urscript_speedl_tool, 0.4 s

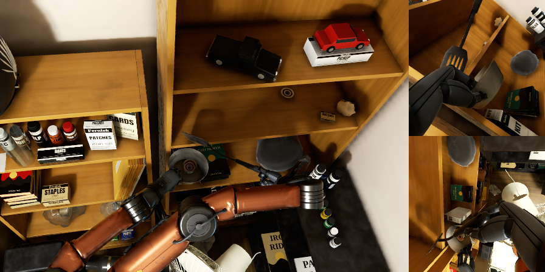R 261 991 498, -73 24 64, 33 94 3, 1, tips 16 32 105, 19 63 109, 6 27 73, -9 36 47. L 22 1147 524, 32 84 43, -52 54 -66, 0, tips 13 -33 104, 18 -43 106, 2 -42 105, -10 -45 101. Camera 2214, 8 85 52, 100 -10 0

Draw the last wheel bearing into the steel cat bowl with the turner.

speedl(in_tool([-0.014, 0.001, -0.015, 0.09, 0.55, 0.50]), a=5) # right
rq_move(255) # right
set_thumb([0.000, 0.000, 0.000]) # right
set_index([0.000, 0.000, 0.000]) # right
set_middle([0.000, 0.000, 0.000]) # right
set_ring([0.000, 0.000, 0.000]) # right
speedl(in_tool([0.000, 0.000, 0.000, 0.00, 0.00, 0.00]), a=5) # left
rq_move(255) # left
set_thumb([0.000, 0.000, 0.000]) # left
set_index([0.000, 0.000, 0.000]) # left
set_middle([0.000, 0.000, 0.000]) # left
set_ring([0.000, 0.000, 0.000]) # left
